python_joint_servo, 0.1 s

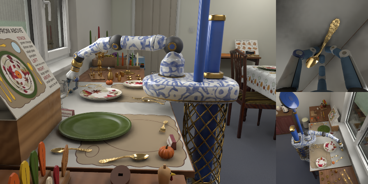R joints 14 83 -28 35 44 49 -39, 739 -243 22, 34 0 -94, 94 0 34, 20, tips 0 -17 147, 16 9 147, -16 9 147. Torso joints 558. Base. Camera 261 1426 457, 0 -97 -25, -100 0 2
arm.servo_j([0.250, 1.455, -0.481, 0.619, 0.770, 0.862, -0.679])
arm.gripper.move(0.020)
arm.move_thumb(0.000, -0.017, 0.147)
arm.move_index(0.016, 0.009, 0.147)
arm.move_middle(-0.016, 0.009, 0.147)
torso.move(0.558)
base.move(0.000, 0.000, 0.000)

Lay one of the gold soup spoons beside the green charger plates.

arm.servo_j([0.250, 1.454, -0.479, 0.625, 0.771, 0.856, -0.684])
arm.gripper.move(0.010)
arm.move_thumb(0.000, -0.012, 0.147)
arm.move_index(0.011, 0.006, 0.147)
arm.move_middle(-0.011, 0.006, 0.147)
